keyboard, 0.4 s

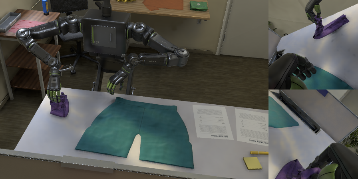R -409 1201 1486, 4 97 -25, 10 -26 -96, 0, tips 13 40 124, 22 52 126, 3 53 126, -13 47 122, -28 49 109. L -67 1142 1528, 0 100 -1, 91 0 42, 49, tips 15 -15 124, 21 -79 125, 4 -79 125, -12 -79 122, -27 -81 110. Base. Camera 2027, 2 60 80, 100 -4 0

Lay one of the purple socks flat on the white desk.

R> f6 w14 k3 q3
